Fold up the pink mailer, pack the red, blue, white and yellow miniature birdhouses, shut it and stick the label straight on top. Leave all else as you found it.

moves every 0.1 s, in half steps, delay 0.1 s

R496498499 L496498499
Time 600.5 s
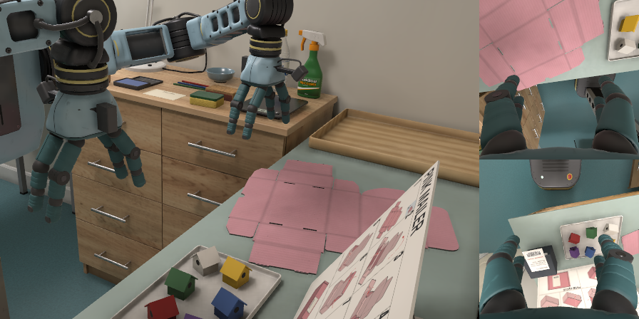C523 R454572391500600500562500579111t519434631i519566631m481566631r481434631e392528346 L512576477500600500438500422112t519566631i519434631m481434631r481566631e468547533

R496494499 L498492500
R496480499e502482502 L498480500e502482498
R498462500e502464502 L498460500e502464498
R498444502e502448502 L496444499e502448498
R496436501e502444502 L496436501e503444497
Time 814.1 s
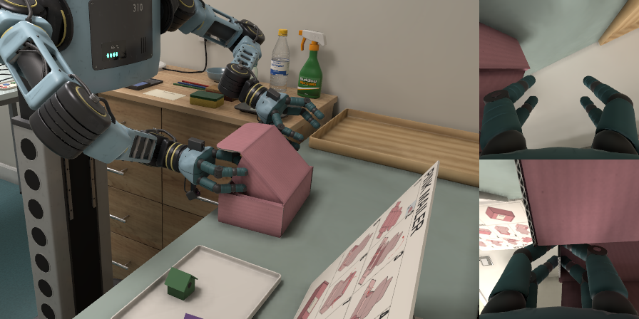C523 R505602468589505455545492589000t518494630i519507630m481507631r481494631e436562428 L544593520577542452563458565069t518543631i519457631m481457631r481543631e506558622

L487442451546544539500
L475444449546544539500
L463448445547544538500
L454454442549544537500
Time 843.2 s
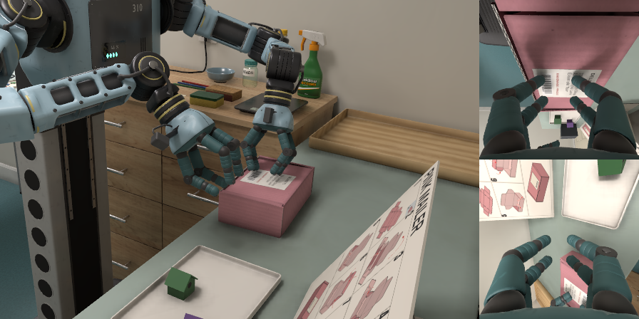C523 R496589440565571471435571528022t518481631i519519631m481519631r481481631e398560414 L518605490488592464591496459038t519526631i519472631m481474631r481526631e521558586

hold
L501506502i500503501
L500486500t500498501
L493480486i500504501
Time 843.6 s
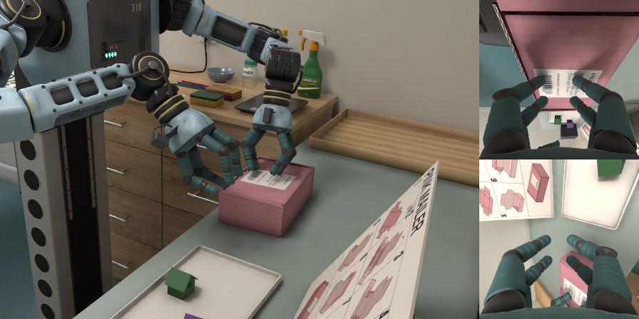C523 R497590440565571471435571528022t518481631i519519631m481519631r481481631e398560414 L518605490488593464591496459038t519527631i519473630m481474631r481526631e521558586

L484484465
L480504463i500501500
L485526474500500500500i500499500
L492532488t500501500
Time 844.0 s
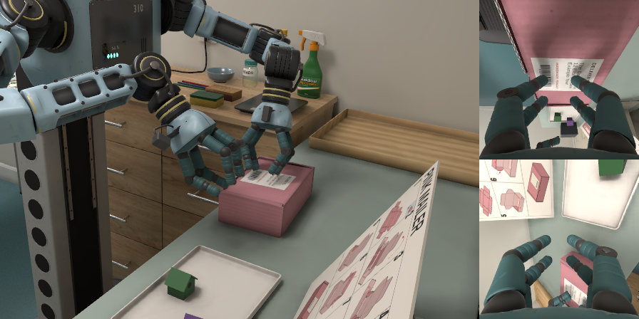C523 R497589439565571471435571529022t518481631i519519631m481519631r481481631e398560414 L516604485487593464591497459032t519525632i519476631m481474631r481526631e521559581

hold
Lt500501500i500498500
hold
L500506500i500497501
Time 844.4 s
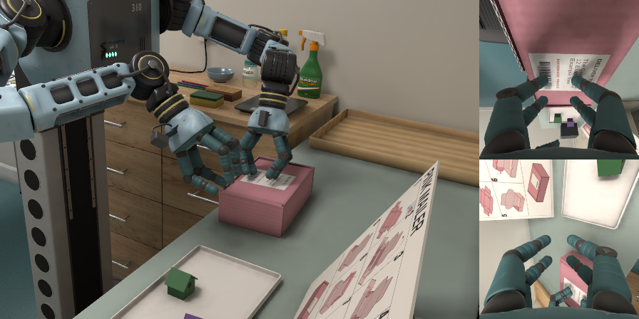C523 R496589440565571471435571528022t518481631i519519631m481519631r481481631e398560414 L515605485488593464591496459032t519525631i519477630m481474631r481526631e521559580

L498486501t500501501i500497501
L513480494i500497502
L533482485
L536502485i500500501
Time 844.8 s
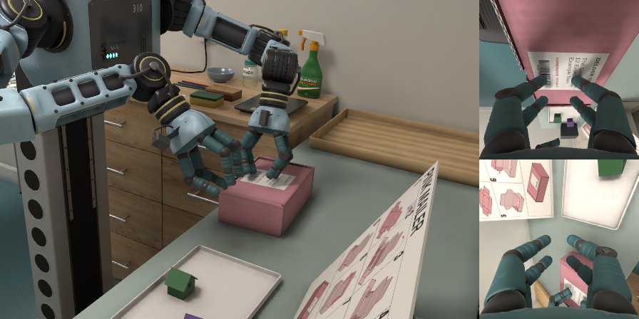C523 R497590439564571471435571529022t518481631i519519631m481519631r481481631e398560414 L516604484488593465591497459035t519526631i519474631m481474631r481526631e521558580

L527524489i500501500
L512530497
L504522502t500499500i500501499
hold
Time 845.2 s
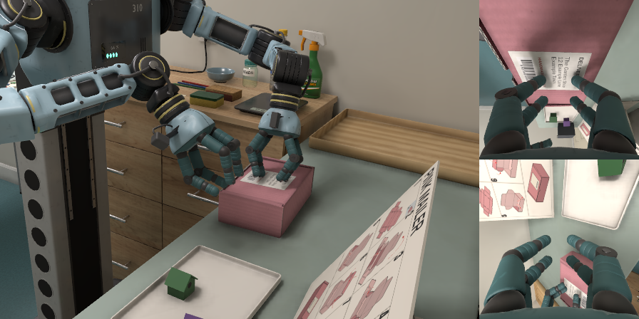C523 R497589440565571471435571528022t518481631i519519631m481519631r481481631e398560414 L521605482487592464591497459036t519525631i519473631m481474631r481526631e521558577

Li500502500
hold
hold
Lt500501500i500503500
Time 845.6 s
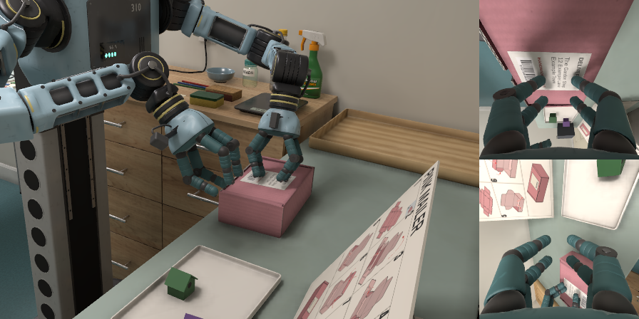C523 R496589439565571471435571529022t518481631i519519631m481519631r481481631e398560414 L521605482488593464591496460036t518525631i519473630m481474631r481526631e521559577

Li500504501
Lt501501501
Li500504501
R505500504 Li500504501
R507500503 Li500505501
R507500503
hold
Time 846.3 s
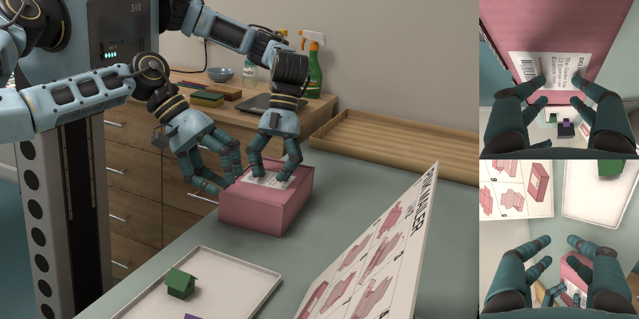C523 R497589440565571471435571528022t518481631i519519631m481519631r481481631e398561414 L521605482488593464591496459036t518526631i519473631m481474631r481526631e521559577

hold
Li500505500
R503502501 L504518502
L504500502i500506500
L502484499
L492482481
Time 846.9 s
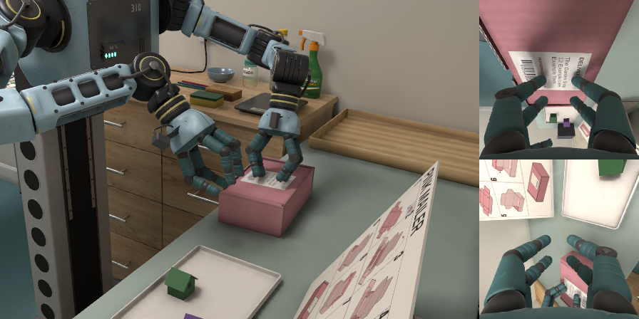C523 R497590439564571471435571529022t518481631i519519631m481519631r481481631e399561414 L521605482487593465591497459033t519525631i519477631m481474631r481526631e521558577

L481488465i500501500
L478510464i500497500
L486530478t499500499i500496500
L494530492
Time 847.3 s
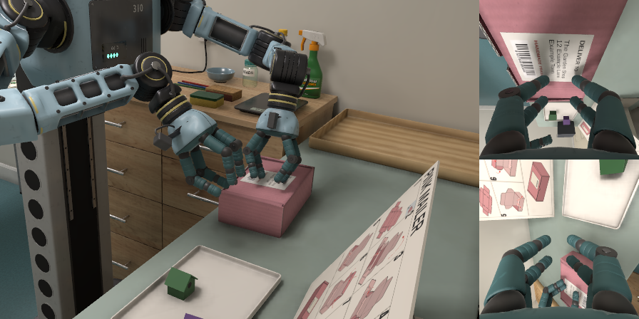C523 R497590440565571471435571529022t518481631i519519631m481519631r481481631e398561414 L519604477487593465591497459032t519526632i519477631m481474631r481526631e521558573

hold
L498520501i500497501
L500516500t500499501
L500498500i500496501e504492502
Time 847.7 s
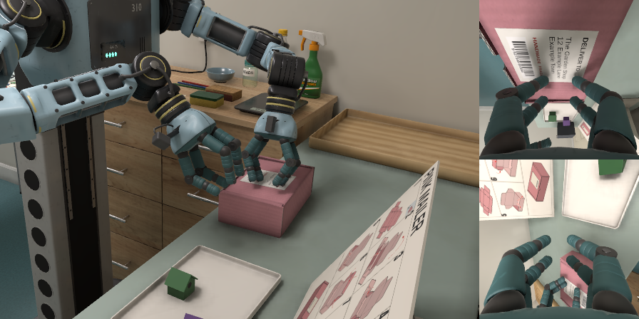C523 R497590440565571471435571528022t518481631i519519631m481519631r481481631e398561414 L519605476488593464591496459033t518526630i519477630m481474631r481526631e520559572

L495482503i500495502
L476482511
L460488520i500499501
L460512520i500501500
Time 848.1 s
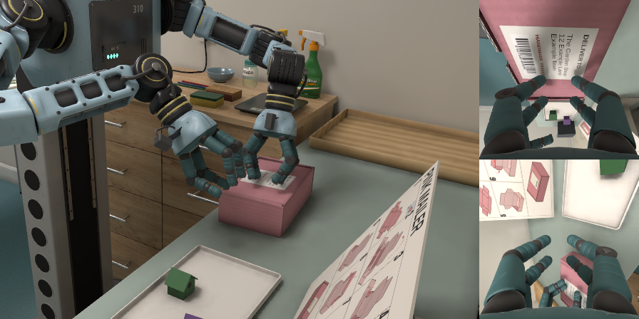C523 R498590439564571471435571529022t518481631i519519631m481519631r481481631e399561414 L517603477488593464591497459036t518525631i519473632m481474631r481526631e521558572

L474532515
L490532507
hold
hold
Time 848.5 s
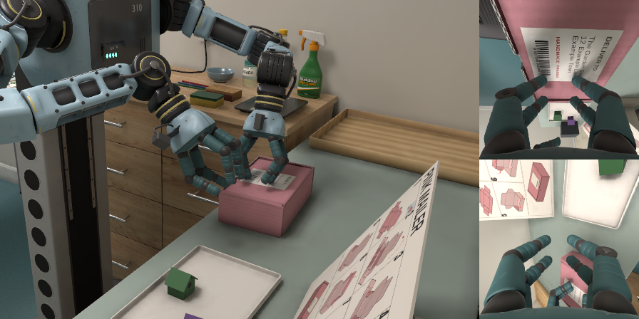C523 R497589440565571471435571528022t518481631i519519631m481519631r481481631e398561414 L513605479488592464591496459035t518526631i519475631m481474631r481526631e521559575

L499516503
L499500503
L499482503
L499478503t501498500
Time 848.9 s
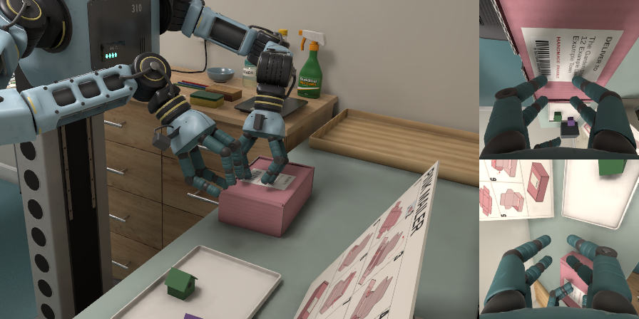C523 R497590439564571471435571529022t518481631i519519631m481519631r481481631e399561414 L513605479488593465591496459035t518526631i519475631m481474631r481526631e521559575

Lt501499500
hold
hold
Lt500501500
